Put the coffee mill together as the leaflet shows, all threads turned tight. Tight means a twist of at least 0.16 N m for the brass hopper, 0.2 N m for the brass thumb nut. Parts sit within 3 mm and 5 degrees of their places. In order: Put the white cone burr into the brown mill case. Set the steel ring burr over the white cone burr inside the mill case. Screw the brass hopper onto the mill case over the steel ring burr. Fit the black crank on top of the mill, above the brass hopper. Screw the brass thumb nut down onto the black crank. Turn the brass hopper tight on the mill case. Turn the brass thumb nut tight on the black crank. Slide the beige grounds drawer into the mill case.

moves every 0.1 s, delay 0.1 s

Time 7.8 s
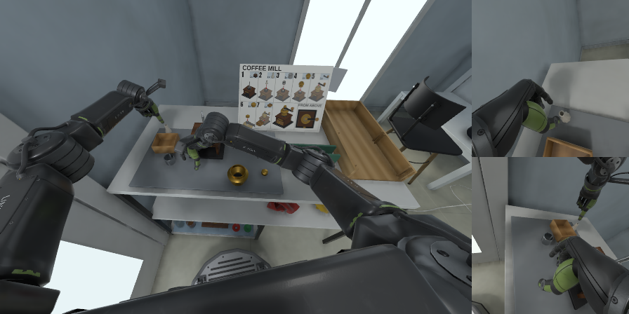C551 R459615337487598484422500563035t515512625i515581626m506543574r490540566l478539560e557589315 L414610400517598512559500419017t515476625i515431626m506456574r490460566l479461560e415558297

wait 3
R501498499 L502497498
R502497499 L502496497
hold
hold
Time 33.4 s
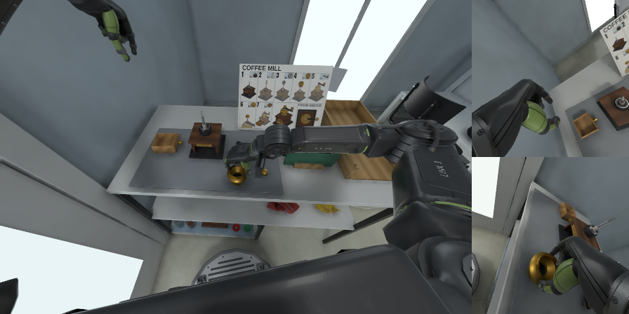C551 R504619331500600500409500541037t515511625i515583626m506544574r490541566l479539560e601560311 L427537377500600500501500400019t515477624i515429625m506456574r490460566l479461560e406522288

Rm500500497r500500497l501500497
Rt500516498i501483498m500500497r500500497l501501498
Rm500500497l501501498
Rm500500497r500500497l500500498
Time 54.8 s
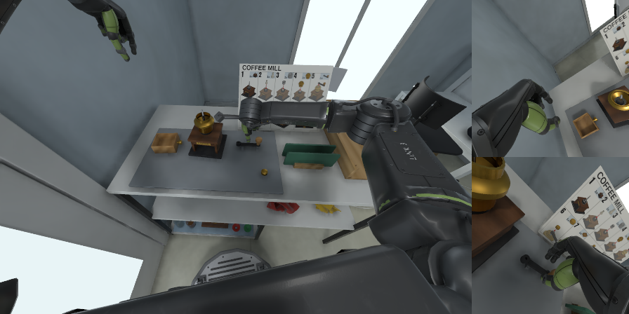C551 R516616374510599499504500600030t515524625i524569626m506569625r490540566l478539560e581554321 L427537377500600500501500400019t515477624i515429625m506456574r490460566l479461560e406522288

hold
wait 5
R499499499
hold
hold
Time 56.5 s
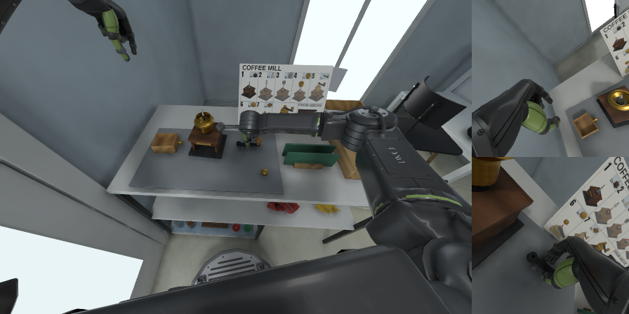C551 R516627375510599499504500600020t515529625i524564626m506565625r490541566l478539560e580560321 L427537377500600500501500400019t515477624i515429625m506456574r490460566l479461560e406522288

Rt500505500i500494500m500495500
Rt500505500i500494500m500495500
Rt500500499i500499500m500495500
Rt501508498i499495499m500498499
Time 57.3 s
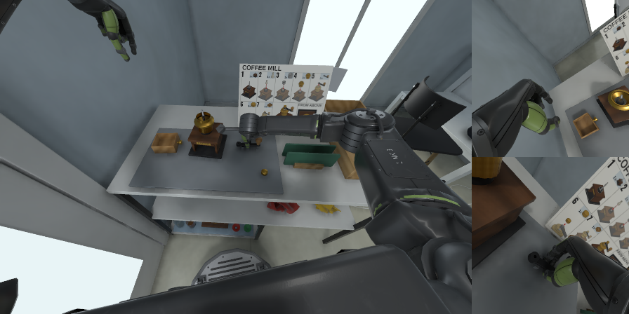C551 R515629375510599499504500600011t515533624i523558626m506559625r490541564l479540558e579561321 L427537377500600500501500400019t515477624i515429625m506456574r490460566l479461560e406522288

Rl500500498
Rr500500497l500500498
Rr500500497l500500498
R500498499
R500495499r500501497l500501498
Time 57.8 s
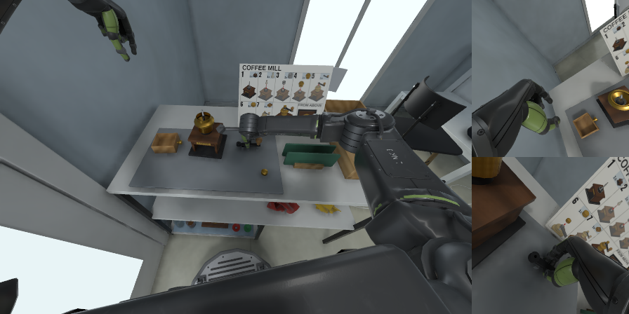C551 R515629375510599499504500600010t515534624i523558626m506559625r490541560l479540555e579561321 L427537377500600500501500400019t515477624i515429625m506456574r490460566l479461560e406522288

R500490499
R500483499
R498477499r499501499l500501498
R491469500500499500500
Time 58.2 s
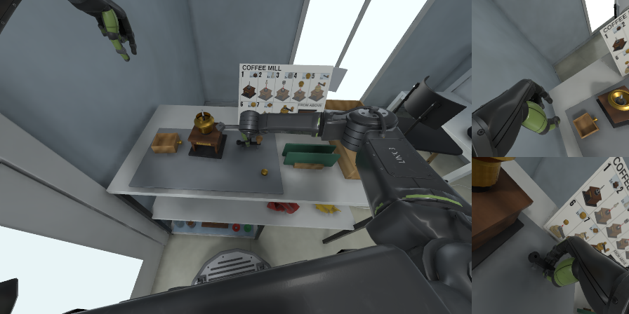C551 R515624375510599499504500600010t515534624i523558626m506559625r490541557l478541553e580558321 L427537377500600500501500400019t515477624i515429625m506456574r490460566l479461560e406522288

R484461501500498500500
R480456501500497499500r500501499
R478454500500497499500
R477453500500497500500
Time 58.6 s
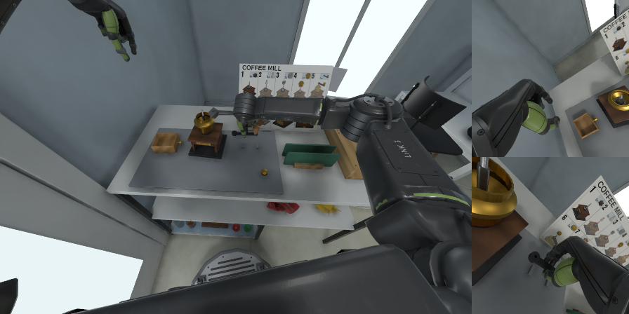C551 R510610375511599500501500600010t515534624i523558626m506559625r490542556l478542551e576552323 L427537377500600500501500400019t515477624i515429625m506456574r490460566l479461560e406522288

R478453500500497500500
R478452501500497500500
R477454501500497500500
R475463500500497500500
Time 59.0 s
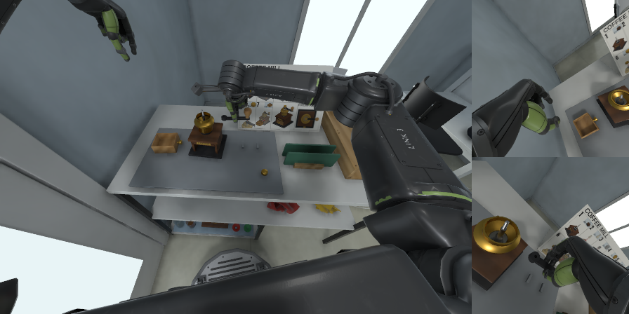C551 R500590376511599500497500600010t515534624i523558626m506559625r490543556l478542551e568542324 L427537377500600500501500400019t515477624i515429625m506456574r490460566l479461560e406522288

R471472500501497500500
R469484501501497500500
R470494502
R479503501500498500500
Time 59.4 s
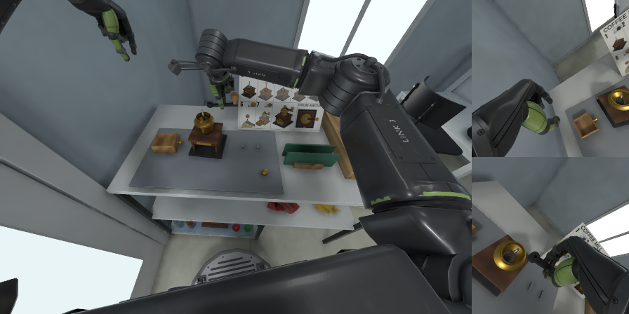C551 R487578377511599501493500600010t515534624i523558626m506559625r490543556l478542551e557536325 L427537377500600500501500400019t515477624i515429625m506456574r490460566l479461560e407522288

R488506500
R496504499
hold
R502499499
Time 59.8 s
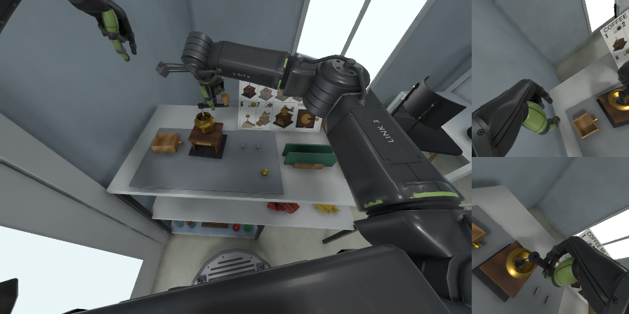C551 R481580377511599501491500600010t515534624i523558626m506559625r490543556l478542551e550536324 L427537377500600500501500400019t515477624i515429625m506456574r490460566l479461560e407522288

hold
hold
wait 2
R502499499
hold
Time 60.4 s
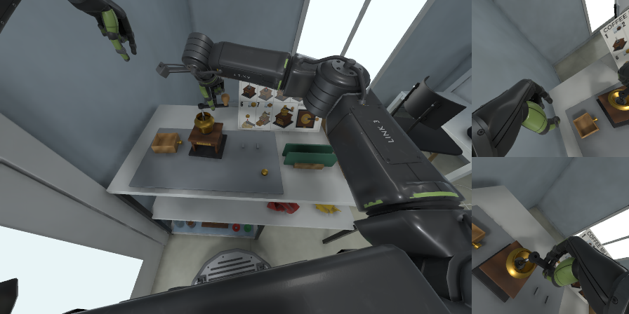C551 R481580377511599501491500600010t515534624i523558626m506559625r490543556l478542551e551536324 L427537377500600500501500400019t515477624i515429625m506456574r490460566l479461560e407522288

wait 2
R501500499
R501502500500501500500
R502503500
R501504500501501500500
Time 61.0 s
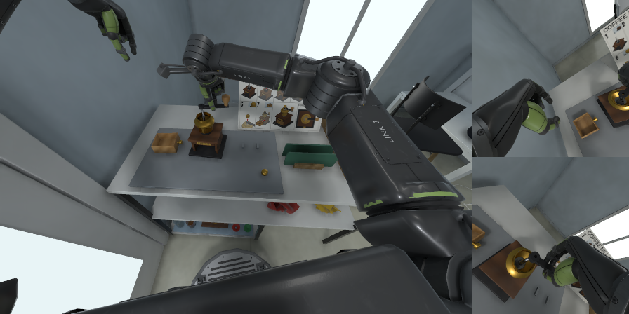C551 R481581377511599501492500600010t515534624i523558626m506559625r490543556l478542551e551537324 L427537377500600500501500400019t515477624i515429625m506456574r490460566l479461560e407522288

R501504500501501500500
R501503499
R501503499
R501503499
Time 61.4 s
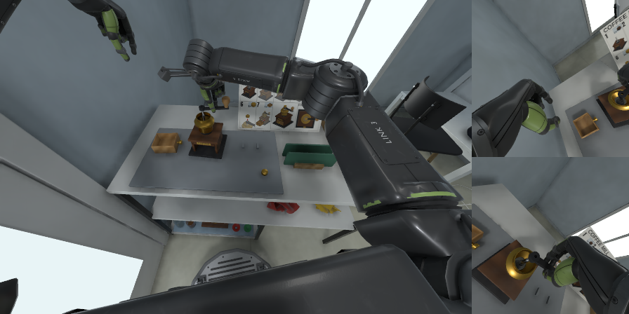C551 R481583378511599502493499600010t515534624i523558626m506559625r490543556l478542551e550538325 L427537377500600500501500400019t515477624i515429625m506456574r490460566l479461560e407522288

R501503499
R501503499
hold
hold
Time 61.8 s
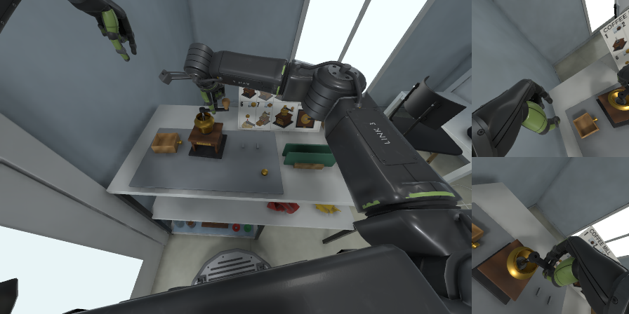C551 R481585378511599502493499600010t515534624i523558626m506559625r490543556l478542551e550539325 L427537377500600500501500400019t515477624i515429625m506456574r490460566l479461560e407522288

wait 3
R501499499
Rt503526490i498485494
hold
hold
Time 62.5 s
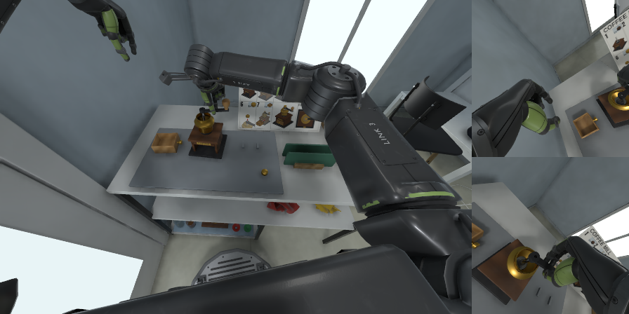C551 R481585378511599502493499600010t515533624i524558626m506559625r490543556l478542551e551539325 L427537377500600500501500400019t515477624i515429625m506456574r490460566l479461560e407522288

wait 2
R501499499
R501501499
R501502499e498507501
R501502499
R502503499
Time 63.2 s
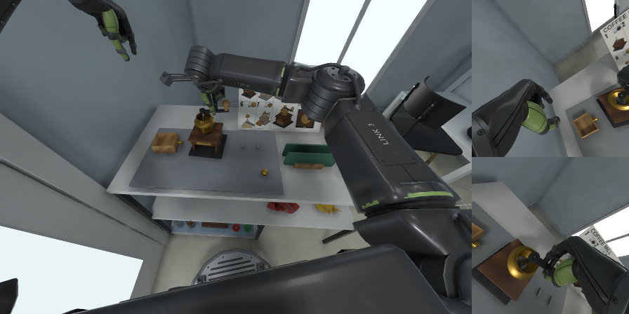C551 R481586378511599501493499600010t515533624i524558626m506559625r490543556l478542551e550540325 L427537377500600500501500400019t515477624i515429625m506456574r490460566l479461560e407522288

R502503498
R501502499
R501502499
R501502499
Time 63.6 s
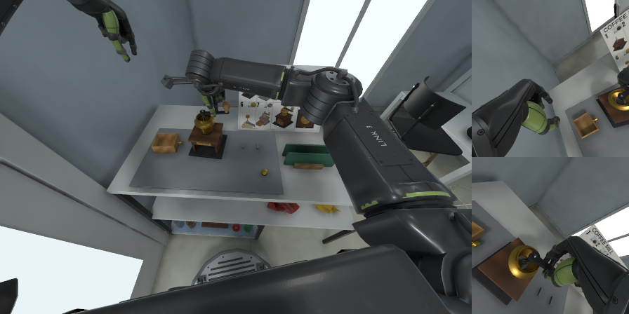C551 R481588378511599501493499600010t515533624i524558626m506559625r490543556l478542551e551542325 L427537377500600500501500400019t515477624i515429625m506456574r490460566l479461560e406523288

R501502499
R501502499
hold
hold
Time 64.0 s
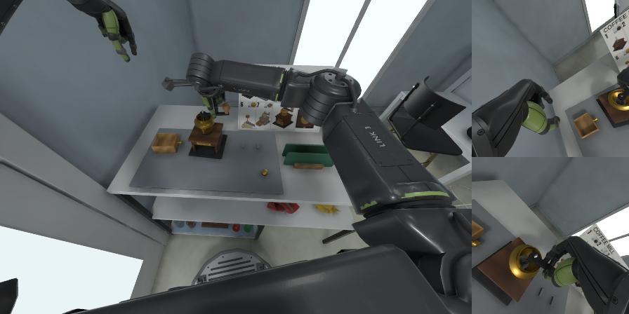C551 R481589378511599501493499600010t515533624i524558626m506559625r490543556l478542551e551542325 L427537377500600500501500400019t515477624i515429625m506456574r490460566l479461560e406523288

hold
Rt502514496i498493498m500494498
Rt499500500i500499500m500499500
Rt500498500i500502500m500502500
Rt500496500i500504500m500504500
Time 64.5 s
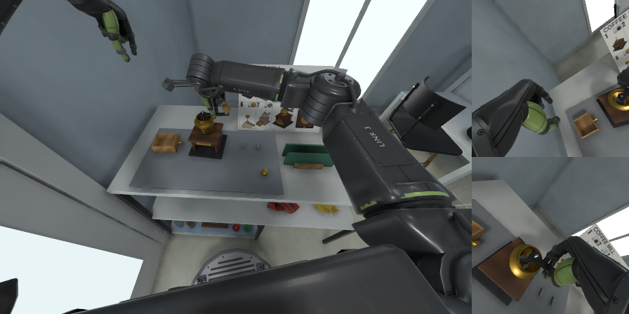C551 R481589378511599502493499600012t515532625i524559626m506560626r490543556l478542551e551542325 L427537377500600500501500400019t515477624i515429625m506456574r490460566l479461560e406522288

Rt500491499i501512499m500511499r500499502l500499501
Rt500491499i500511499r500497503l501497503
Rt500495500i499507500m500506500r500498506l501498505
Ri499502500r500499504
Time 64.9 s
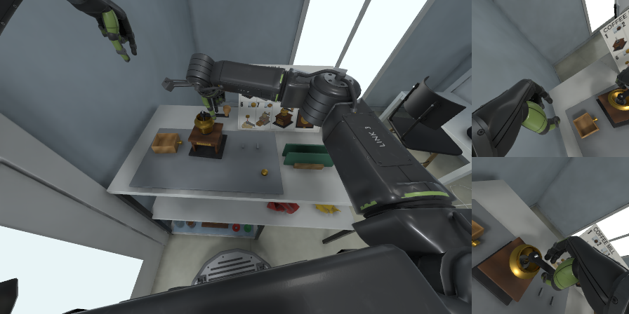C551 R481589378511599502493499600030t514524624i525569625m506569625r490541558l478540552e551542325 L427537377500600500501500400019t515477624i515429625m506456574r490460566l479461560e406523288

Rl500500502
Rt501501500i500499500r500500502l500500502
Rr500500502
Rr500500502
R501494499r500500502l500500502
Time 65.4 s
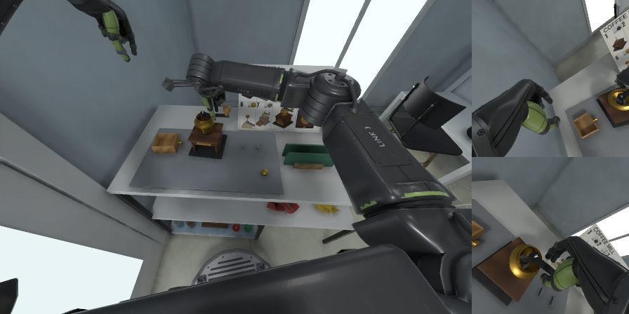C551 R481589378511599502493499600032t515523624i524570626m506571625r490540563l478539557e551542325 L427537377500600500501500400019t515477624i515429625m506456574r490460566l479461560e406523288

R501486499r500500502
R501476499r500500502
R501470498l501500501
R501471498
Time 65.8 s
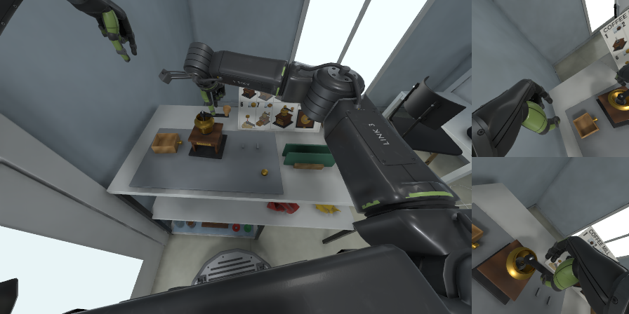C551 R481582378511599502493499600032t515523624i524570626m506571625r490540566l478539559e550540325 L427537377500600500501500400019t515477624i515429625m506456574r490460566l479461560e406523288

R501477499
R501486499
R501494499
hold
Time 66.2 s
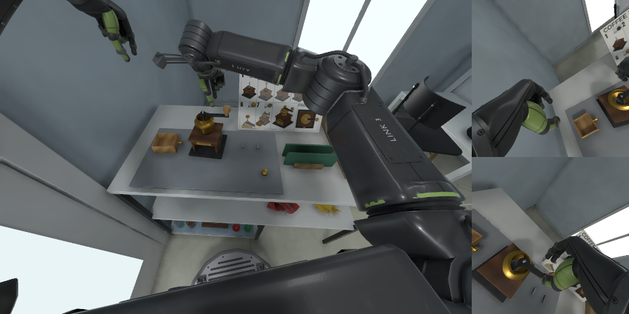C551 R481574378511599502493499600032t515523624i524570626m506571625r490540566l479539560e550535324 L427537377500600500501500400019t515477624i515429625m506456574r490460566l479461560e406523288

hold
Rt500499500i500502500m500499500
Rt500492502i499511502m499492496
Rt500479501i496523501m499476477
Rt500471499i494528499m500476462
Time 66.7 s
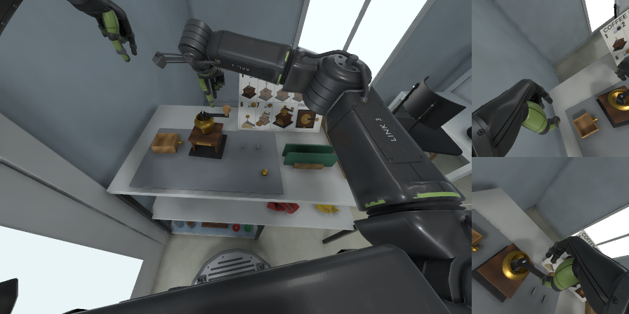C551 R481574378511599502493499600038t515518626i523578627m505565622r490540566l479539560e550535324 L427537377500600500501500400019t515477624i515429625m506456574r490460566l479461560e406523288

Rt500474497i494523496m501486462
Rt500484497i495512496m501498476
Rm500498490
Rm500499494
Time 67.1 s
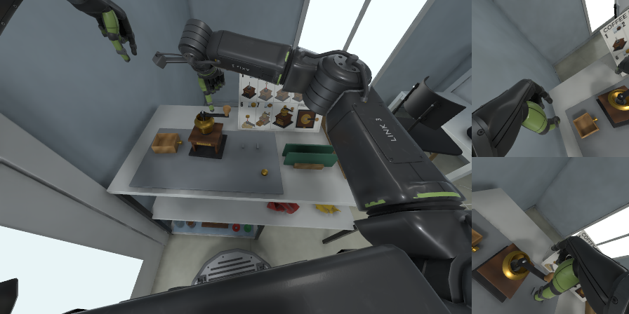C551 R481574378511599502493499600069t515489623i516601625m506545579r490540566l479539560e550535324 L427537377500600500501500400019t515477624i515429625m506456574r490460566l479461560e406523288

hold
R504497497t500514501i500492500
R510494493500498500500t500517501i500489500
R519492488500495501500t500515501i500489500
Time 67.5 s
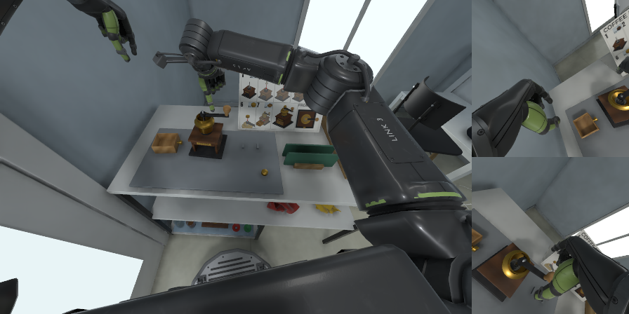C551 R482574377511599502492499600059t515496624i515596626m506544575r490540566l479539560e550534324 L427537377500600500501500400019t515477624i515429625m506456574r490460566l479461560e407523288

R532494481499493502500t500513500i500490499
R542498475499492502500t500514500i500488500
R546500472499491502500t500512500i500488500
R545504471499490501500t500504500i500496500m500500499
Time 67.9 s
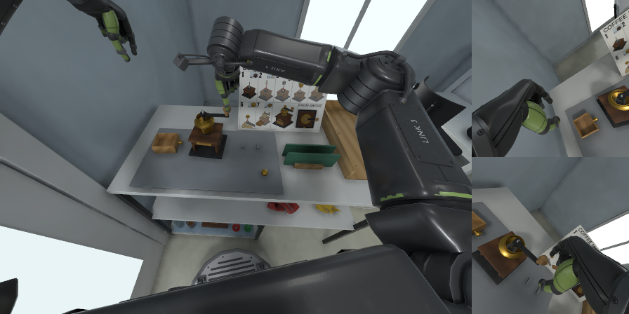C551 R496572369508600502482499598033t515514624i515581625m506544575r490540566l479539560e568534323 L427537377500600500501500400019t515477624i515429625m506456574r490460566l479461560e406523288

R542513472499490501500t500499500i500498500
R536523474499490502500t500502500i500496500
R531534476498490502500
R526540478498490501500t501514498i501486498m500500498r500500498l500500498
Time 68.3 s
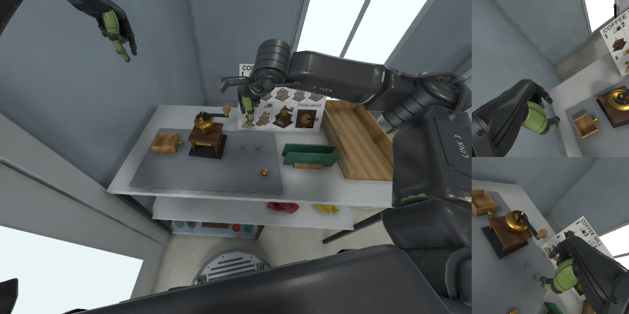C551 R512580358505600502467499594028t515517624i515576625m506544574r490540566l479539560e591540317 L427537377500600500501500400019t515477624i515429625m506456574r490460566l479461560e406523288

R524544479499490501500t500502500i500498500m500500501r499500500l500500501
R523546478499490502500t500498500i500503500r500500501l500500501
R523546478499490502500i499506501r500500501l500500501
R522544479499491502500
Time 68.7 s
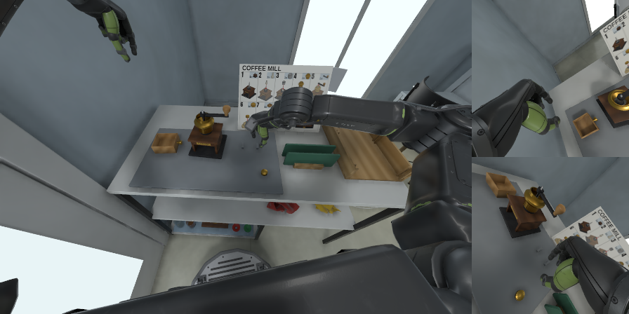C551 R523600348503600501453500588023t515521624i516573625m506544574r490540566l479539560e606550308 L427537377500600500501500400019t515477624i515429625m506456574r490460566l479461560e406523288

R520539481499492501500
R516533484500493501500
R511523489500495501500
R507514493500497501500
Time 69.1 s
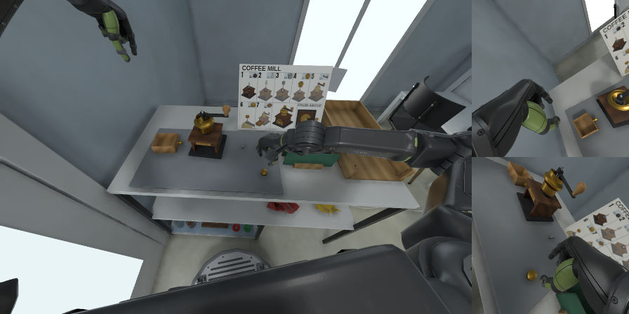C551 R531616341500600501443500582025t515519624i515575626m506544575r490540566l479539560e616557298 L427537377500600500501500400019t515477624i515429625m506456574r490460566l479461560e406523288

R503505497
hold
hold
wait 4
R499499499
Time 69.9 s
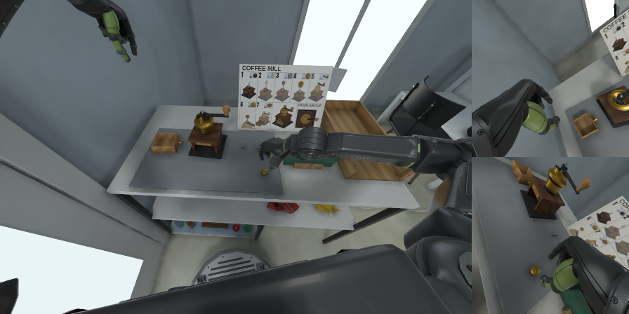C551 R532618340500600500442499581025t515519624i515575626m506544575r490540566l479539560e618558295 L427537377500600500501500400019t515477624i515429625m506456574r490460566l479461560e406523288

R498499499
hold
hold
R499508496499499499500
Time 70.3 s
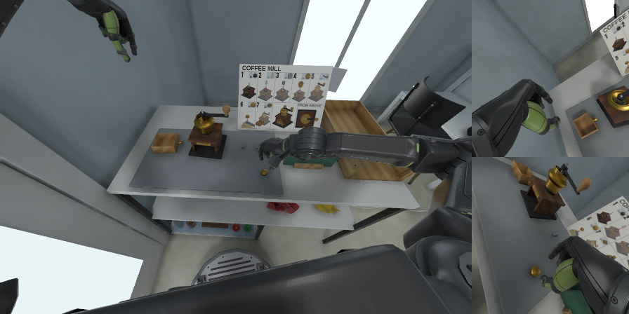C551 R531618340500600500442499581025t515519624i515575626m506544575r490540566l479539560e618558295 L427537377500600500501500400019t515477624i515429625m506456574r490460566l479461560e406523288

R497517493
R497521493
R498520495t500505500i500495500
R499517498
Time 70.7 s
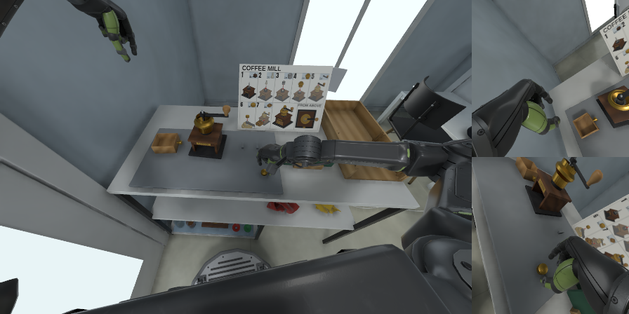C551 R531626338501600499441501581025t515520624i515574626m506544575r490540566l479539560e617560296 L427537377500600500501500400019t515477624i515429625m506456574r490460566l479461560e406523288

R500514499i500494500
R500508499t500503500i500494500
Rt500503500i500494500
Ri500494500
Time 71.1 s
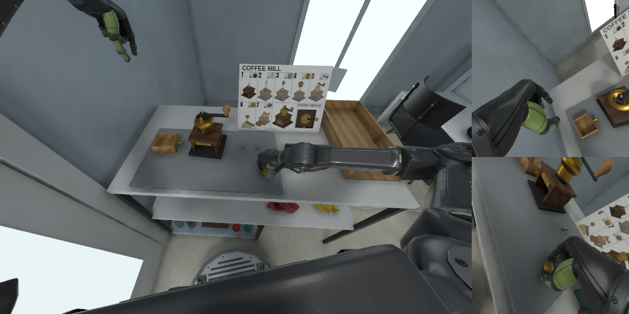C551 R531631338500600500441501581016t515525624i515568626m506544575r490540566l479539560e616563296 L427537377500600500501500400019t515477624i515429625m506456574r490460566l479461560e406523288

Rt500503500i500494499
Rt500504500i500498499
Rt500502500i500496499
Rt500506498i501492498m500500498r500500498l500500498
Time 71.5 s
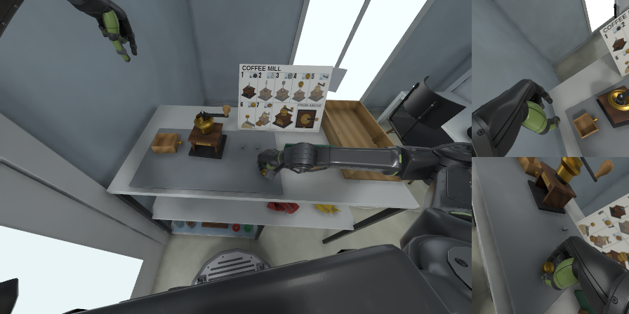C551 R531631338500600500441501581013t515527624i515565626m506544575r490540566l479539560e616563296 L427537377500600500501500400019t515477624i515429625m506456574r490460566l479461560e406523288

R500499499t501510498i502487497m500500497r500500497l501500497
Rt501511497m500500497r500500497
Rt501512497m500500497r500500497l501501497
Ri501489497m500500497r500500497
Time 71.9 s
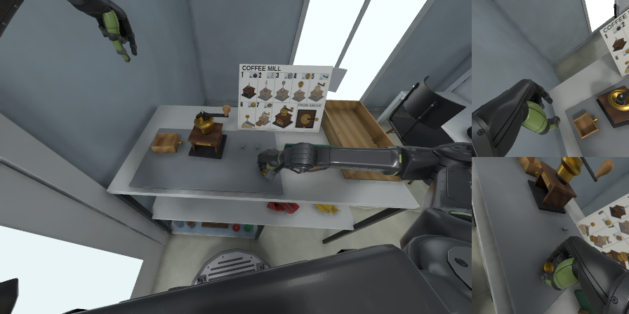C551 R531631338500600499441501581011t515527624i516563626m506544572r490540563l479539557e616563296 L427537377500600500501500400019t515477624i515429625m506456574r490460566l479461560e406523288

Rm500500497r500500497l500500498
Rm500500497r500500497l500500498
R500495499
R499489499m500500497r500501497l500501498
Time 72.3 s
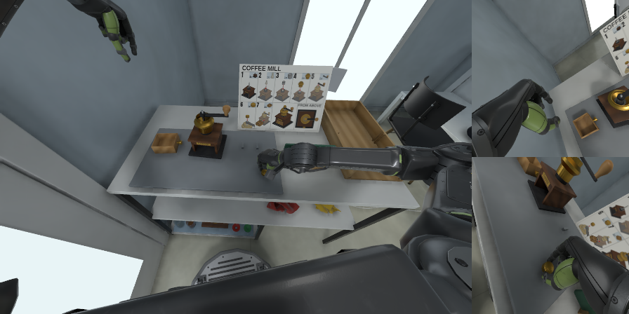C551 R531631338500600499441501581011t515527624i515563626m506544568r490540560l479540554e616563296 L427537377500600500501500400019t515477624i515429625m506456574r490460566l479461560e406523288

R496481501
R493474504t502511497m500500497l500501498
R484469509
R475465514m500501498r500501499l500501499e482488523
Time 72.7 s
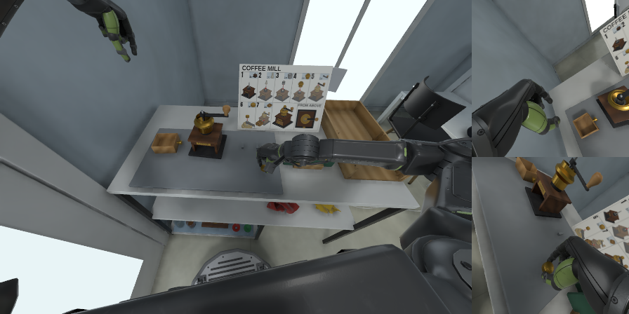C551 R529622339500600500441501581011t515527624i515563626m506544565r490541557l478541552e616561297 L427537377500600500501500400019t515477624i515429625m506456574r490460566l479461560e406523288

R471462518e476485527
R469460519500500500500e475484526
R469460518m500500499r499501499
R470461517
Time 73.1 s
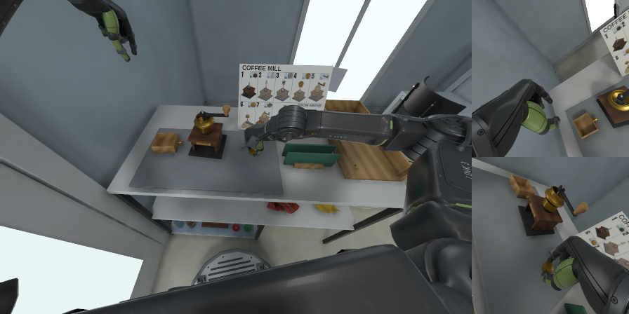C551 R514604348501600499441501581012t515527624i515563626m506545563r490542556l478542551e604553310 L427537377500600499501499400019t515477624i515429625m506456574r490460566l479461560e406522288

R470460518
R469460519
R469461519
R468462519
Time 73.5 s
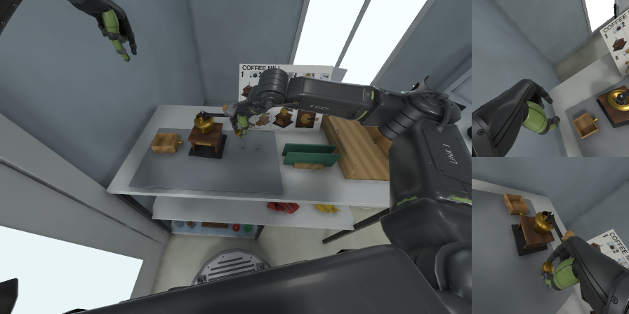C551 R501587357501600499441501581012t515527624i515563626m506545562r490542556l478542551e590545318 L427537377500600500501500400019t515477624i515429625m506456574r490460566l479461560e406522288

R467469520
R465477521
R461486524
R460493525
